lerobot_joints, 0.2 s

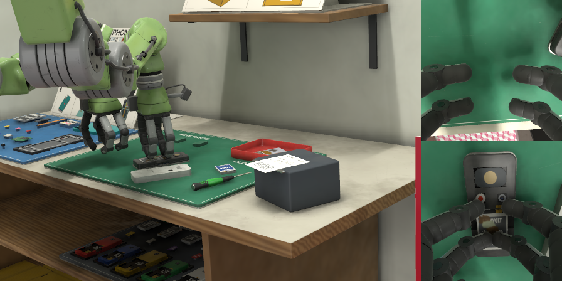R joints -35 21 39 40 136 124 -74, 519 104 854, 2 0 -100, -42 -91 -1, 16, tips 18 -14 144, 18 18 144, -18 7 142, -18 -6 142. L joints 2 -29 82 49 134 129 -146, 459 211 858, 0 0 -100, -14 -99 0, 35, tips 18 26 131, 18 -25 130, -18 -25 130, -18 25 131. Torso joints 708. Base. Camera -463 -1050 1245, 69 69 -24, 69 -72 -7
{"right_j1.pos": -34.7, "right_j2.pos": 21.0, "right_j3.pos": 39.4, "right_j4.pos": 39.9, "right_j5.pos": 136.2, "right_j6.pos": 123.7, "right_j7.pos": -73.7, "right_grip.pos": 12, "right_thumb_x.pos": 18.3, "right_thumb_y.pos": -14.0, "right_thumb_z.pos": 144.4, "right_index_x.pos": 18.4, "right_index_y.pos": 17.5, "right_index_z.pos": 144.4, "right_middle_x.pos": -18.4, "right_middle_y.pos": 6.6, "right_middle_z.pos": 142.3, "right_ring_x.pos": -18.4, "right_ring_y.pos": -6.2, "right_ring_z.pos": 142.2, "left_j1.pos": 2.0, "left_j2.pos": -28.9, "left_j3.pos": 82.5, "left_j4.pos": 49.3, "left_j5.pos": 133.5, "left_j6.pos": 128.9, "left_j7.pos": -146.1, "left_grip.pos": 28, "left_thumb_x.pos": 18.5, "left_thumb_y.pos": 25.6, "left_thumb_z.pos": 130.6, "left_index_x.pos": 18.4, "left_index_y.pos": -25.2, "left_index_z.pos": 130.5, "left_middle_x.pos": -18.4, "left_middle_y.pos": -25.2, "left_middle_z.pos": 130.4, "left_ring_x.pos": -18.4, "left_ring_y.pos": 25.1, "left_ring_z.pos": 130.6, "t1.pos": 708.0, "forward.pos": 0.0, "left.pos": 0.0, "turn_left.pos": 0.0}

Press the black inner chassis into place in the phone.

{"right_j1.pos": -34.3, "right_j2.pos": 21.5, "right_j3.pos": 37.9, "right_j4.pos": 39.2, "right_j5.pos": 137.7, "right_j6.pos": 122.6, "right_j7.pos": -73.6, "right_grip.pos": 0, "right_thumb_x.pos": 18.3, "right_thumb_y.pos": -14.5, "right_thumb_z.pos": 144.9, "right_index_x.pos": 18.4, "right_index_y.pos": 10.5, "right_index_z.pos": 143.9, "right_middle_x.pos": -18.4, "right_middle_y.pos": 11.7, "right_middle_z.pos": 144.4, "right_ring_x.pos": -18.4, "right_ring_y.pos": -11.2, "right_ring_z.pos": 144.2, "left_j1.pos": 2.1, "left_j2.pos": -28.4, "left_j3.pos": 82.4, "left_j4.pos": 48.8, "left_j5.pos": 133.4, "left_j6.pos": 129.0, "left_j7.pos": -146.3, "left_grip.pos": 28, "left_thumb_x.pos": 18.5, "left_thumb_y.pos": 25.7, "left_thumb_z.pos": 130.7, "left_index_x.pos": 18.4, "left_index_y.pos": -25.5, "left_index_z.pos": 130.6, "left_middle_x.pos": -18.4, "left_middle_y.pos": -25.5, "left_middle_z.pos": 130.5, "left_ring_x.pos": -18.4, "left_ring_y.pos": 25.4, "left_ring_z.pos": 130.8, "t1.pos": 707.0, "forward.pos": 0.0, "left.pos": 0.2, "turn_left.pos": 0.0}
